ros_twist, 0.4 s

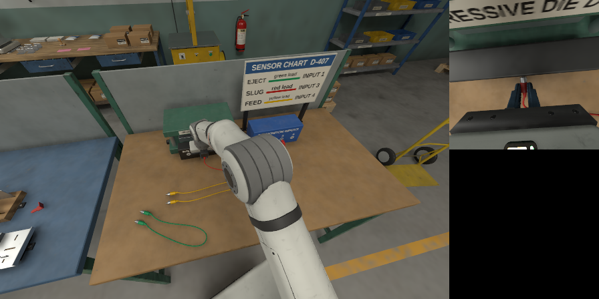R 122 704 47, 7 23 -97, 95 -30 -1, 12. Base. Head 61 49. Camera -39 216 679, 32 57 -76, 87 -49 0

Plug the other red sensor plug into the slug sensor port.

twist: {linear: {x: 0.008, y: 0.024, z: 0.001}, angular: {x: 0.00, y: 0.00, z: 0.00}}
gripper: {position: 0.000}
cmd_vel: {linear: {x: 0.000, y: 0.000}, angular: {z: 0.000}}
head: {pan: 0.00, tilt: 0.00}
